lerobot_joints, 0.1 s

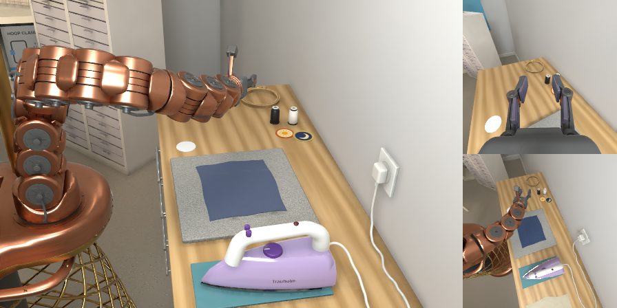R joints -2 5 28 29 39 13 57, 578 173 250, 42 88 -23, 91 -42 8, 46. Torso joints 584. Camera 335 -1083 838, 14 83 -55, 99 -16 1
{"j1.pos": -2.3, "j2.pos": 5.2, "j3.pos": 28.5, "j4.pos": 29.0, "j5.pos": 38.8, "j6.pos": 12.6, "j7.pos": 56.7, "grip.pos": 48, "t1.pos": 583.9}

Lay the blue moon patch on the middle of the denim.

{"j1.pos": -11.7, "j2.pos": 5.2, "j3.pos": 31.5, "j4.pos": 29.0, "j5.pos": 42.4, "j6.pos": 5.1, "j7.pos": 57.4, "grip.pos": 48, "t1.pos": 583.8}
